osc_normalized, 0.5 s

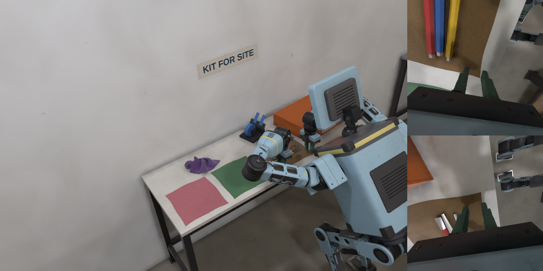R 385 40 32, -1 0 -100, -100 -1 1, 28. L 382 250 31, 1 1 -100, -100 -1 -1, 28. Base. Camera -657 1163 1213, 75 -34 -56, -49 -86 -13

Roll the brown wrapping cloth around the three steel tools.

[0.005, -0.001, -0.097, 0.000, 0.000, 0.000, 0.50, 0.018, -0.001, -0.097, 0.000, 0.000, 0.000, 0.50, 0.000, 0.000, 0.000]
